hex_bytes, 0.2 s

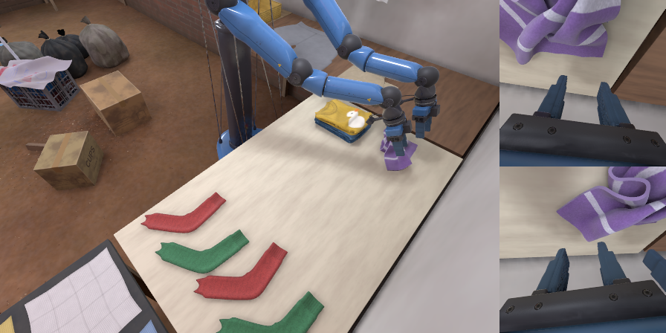R 567 715 647, 47 84 -28, 52 0 86, 44. L 688 715 736, 29 91 -30, 72 0 69, 47. Base. Camera 1566, -1 78 62, 100 2 0

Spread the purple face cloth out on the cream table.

8847FF8CD8008008008738717F88E3800800800808800800800
